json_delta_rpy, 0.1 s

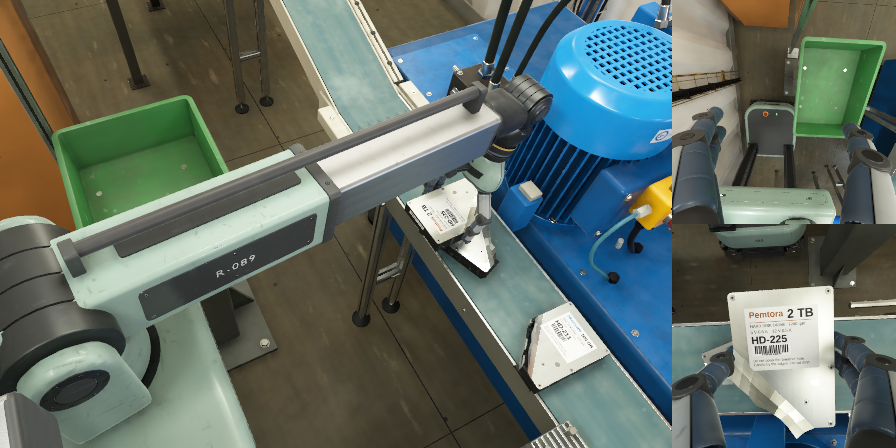R 135 -763 782, -1 28 -96, 100 1 -1, 95, tips 0 -56 146, 12 56 147, -12 56 147. L 532 -98 1065, 0 0 -100, 0 -100 0, 126, tips 0 75 145, 12 -74 147, -12 -74 147. Camera -241 -299 1523, 49 -29 -82, -45 -89 5

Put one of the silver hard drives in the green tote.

{"right": {"position": {"x": 9.5, "y": 14.2, "z": 11.0}, "grip": 0.64}}
